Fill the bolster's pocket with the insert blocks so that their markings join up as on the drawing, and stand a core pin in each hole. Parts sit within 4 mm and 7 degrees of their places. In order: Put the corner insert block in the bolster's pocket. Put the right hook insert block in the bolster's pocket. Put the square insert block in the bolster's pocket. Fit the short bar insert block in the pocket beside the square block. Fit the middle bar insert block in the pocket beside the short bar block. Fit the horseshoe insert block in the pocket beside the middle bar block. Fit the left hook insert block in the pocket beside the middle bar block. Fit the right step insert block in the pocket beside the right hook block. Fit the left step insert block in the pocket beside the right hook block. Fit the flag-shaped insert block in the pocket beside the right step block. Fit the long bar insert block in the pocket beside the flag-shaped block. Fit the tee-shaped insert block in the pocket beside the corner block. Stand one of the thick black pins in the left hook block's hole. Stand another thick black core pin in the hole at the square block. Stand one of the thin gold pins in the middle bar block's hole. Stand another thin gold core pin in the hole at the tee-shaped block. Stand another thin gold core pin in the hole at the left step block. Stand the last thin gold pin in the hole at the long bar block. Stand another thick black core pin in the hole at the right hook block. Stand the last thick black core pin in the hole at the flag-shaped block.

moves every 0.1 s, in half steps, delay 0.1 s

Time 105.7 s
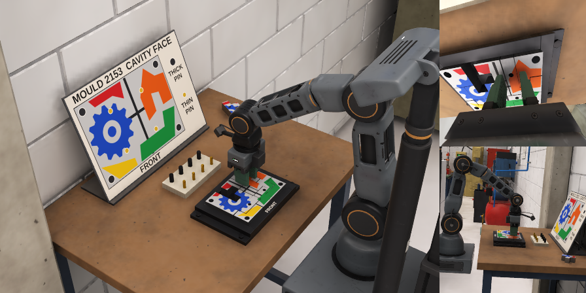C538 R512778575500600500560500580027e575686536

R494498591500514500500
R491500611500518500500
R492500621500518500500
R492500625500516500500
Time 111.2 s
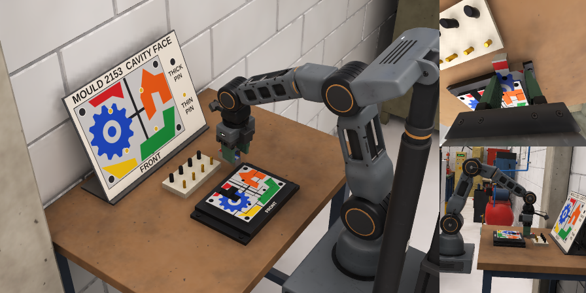C538 R505773590500600501569500572043e567688543

R498498386498484500500
R498496408498486500500
R496496442498492500500
R498498470498496500500
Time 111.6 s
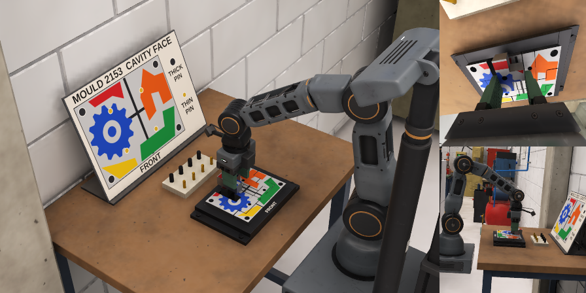C538 R505773564500600500560500580043e575686534

R497498490
hold
hold
hold
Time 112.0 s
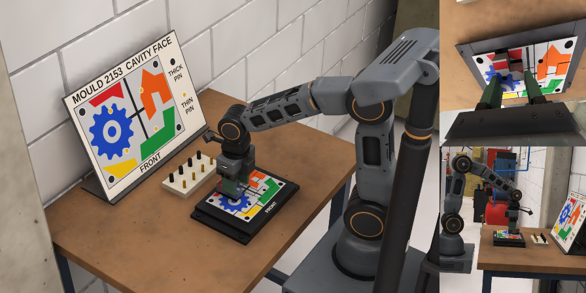C538 R505773562500600499559500581043e576685534

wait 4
R498500500
R496502500
R498506500
R500508500
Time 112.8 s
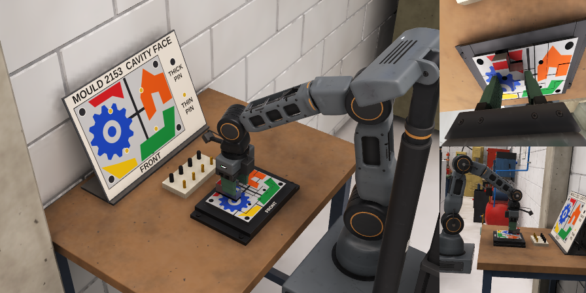C538 R504774562500600499559500580043e575686534

R502508500
R500508500
R502508500
R502510500
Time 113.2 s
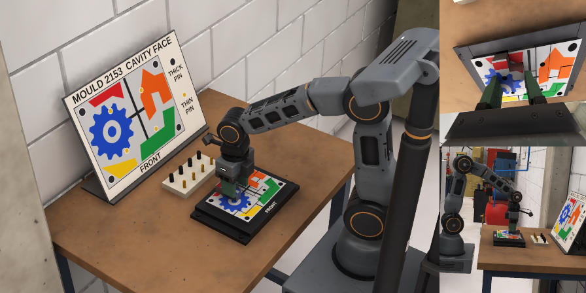C538 R504776562500600499559500580043e574686534

R502508500
R500508502
R498508502
R498508502502498500500
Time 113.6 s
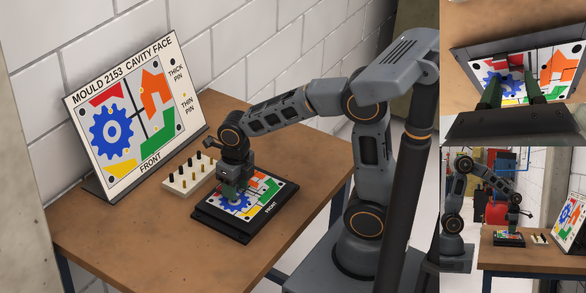C538 R504778562500600499559500580043e573686535

hold
R500502500
hold
R500500500500500500510
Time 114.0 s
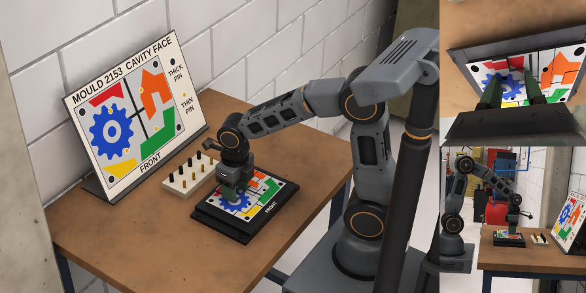C538 R504780562500600500559500581043e572686535

R500498500500500500506
hold
hold
R500500500
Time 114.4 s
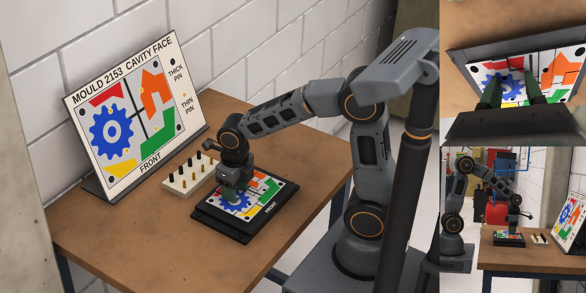C538 R504779562500600500559500581052e572686535

hold
hold
hold
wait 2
R500492502
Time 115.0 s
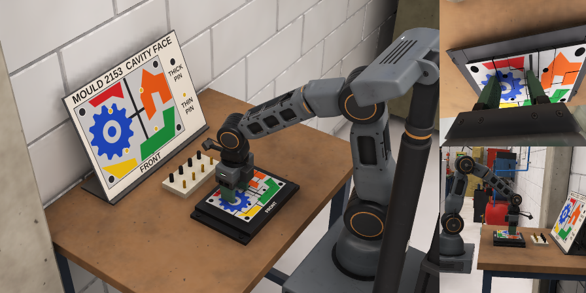C538 R504780562500600500559500581049e572686535

R496486502500500500476
R484486507
R467492514
R442498528
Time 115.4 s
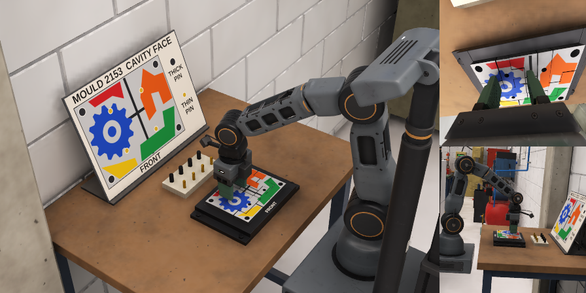C538 R501777564500600500559500581040e570686536

R420500537
R405500542500500502500
R399498547
R399498547
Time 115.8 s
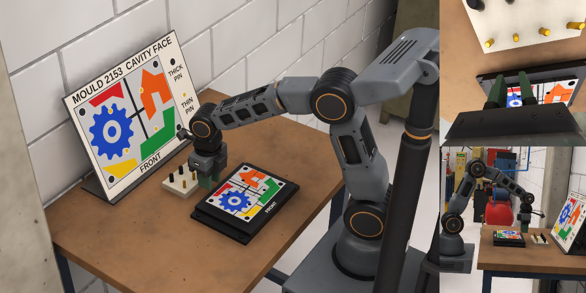C538 R485777571500600500559500581025e558690541

R401500545
R412500540
R428500533
R453500521
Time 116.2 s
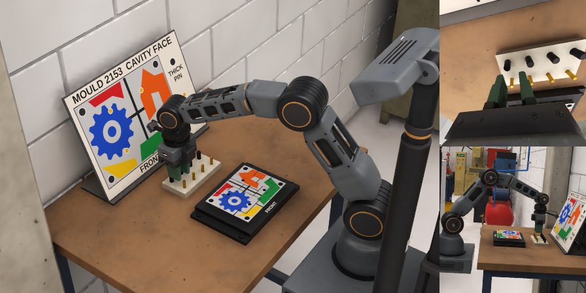C538 R466777580500600500559500581025e542700548

R475500512
hold
hold
hold
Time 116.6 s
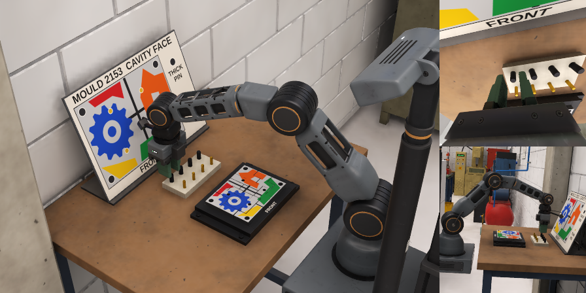C538 R461777582500600500559500581025e536704550

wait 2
R500506500
R500512500
R500516500498502500500
R498516500
